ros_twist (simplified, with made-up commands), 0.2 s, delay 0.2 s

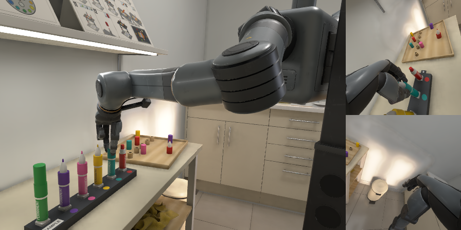R 380 -424 282, 0 -1 -100, 100 -1 0, 96, tips 17 -13 122, 29 106 123, 6 107 125, -18 107 121. L 394 437 116, 0 0 -100, -94 35 0, 16, tips 17 -31 123, 25 -64 124, 6 -62 125, -14 -43 56. Base. Camera -230 814 358, 69 -70 -18, -71 -71 4

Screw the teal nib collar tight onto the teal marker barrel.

right_twist: {linear: {x: 0.000, y: 0.000, z: 0.000}, angular: {x: 0.00, y: 0.00, z: 0.00}}
right_gripper: {position: 0.096}
right_thumb: {thumb_x: 0.000, thumb_y: 0.000, thumb_z: 0.000}
right_index: {index_x: 0.000, index_y: 0.000, index_z: 0.000}
right_middle: {middle_x: 0.000, middle_y: 0.000, middle_z: 0.000}
right_ring: {ring_x: 0.000, ring_y: 0.000, ring_z: 0.000}
left_twist: {linear: {x: 0.001, y: 0.002, z: 0.000}, angular: {x: 0.00, y: 0.00, z: -0.54}}
left_gripper: {position: 0.000}
left_thumb: {thumb_x: 0.000, thumb_y: 0.000, thumb_z: 0.000}
left_index: {index_x: 0.000, index_y: 0.000, index_z: 0.000}
left_middle: {middle_x: 0.000, middle_y: 0.000, middle_z: 0.000}
left_ring: {ring_x: 0.000, ring_y: 0.000, ring_z: 0.000}
cmd_vel: {linear: {x: 0.000, y: 0.000}, angular: {z: 0.00}}
